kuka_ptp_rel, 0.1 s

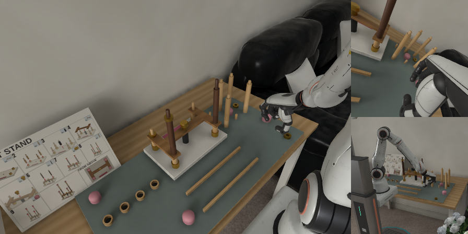R joints 63 10 134 70 31 -122, 369 -357 121, 3 -1 -100, 95 -32 3, 25, tips 23 34 154, 24 99 157, 9 62 105, -14 57 94, -30 55 84. Torso joints 496. Base. Camera 84 351 781, 62 -45 -65, -65 -76 -9

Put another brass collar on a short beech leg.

PTP_REL {A1 2.22, A2 3.34, A3 -2.38, A4 0.00, A5 1.22, A6 -2.78}
GRIP(24.6)
